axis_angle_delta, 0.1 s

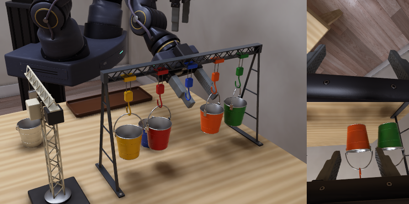R 604 -477 108, 71 -46 -53, 55 84 0, 60. L 442 -63 157, 0 0 -100, 0 100 0, 110. Camera 724 -1144 426, -29 85 -44, 94 33 2

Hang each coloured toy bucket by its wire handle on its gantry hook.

right position: -1.6 1.1 0.5; rotation: 0.47 0.71 0.53 3.8; gripper: 7.2
left position: 0.0 0.0 0.0; rotation: -0.64 -0.77 0.00 0.1
